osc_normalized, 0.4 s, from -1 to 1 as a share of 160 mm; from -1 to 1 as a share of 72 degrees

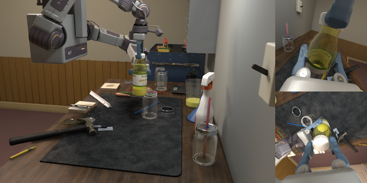R 400 -83 331, -1 8 -100, -4 -100 -8, 41. L 400 -85 252, 8 -100 1, -100 -8 0, 67. Base. Camera 570 -1164 483, -16 95 -28, 99 17 1

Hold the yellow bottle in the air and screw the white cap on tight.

[0.001, -0.010, -0.010, -0.038, -0.002, 0.001, 0.13, 0.000, 0.000, 0.000, 0.002, -0.001, 0.000, -0.60, 0.000, 0.000, 0.000]
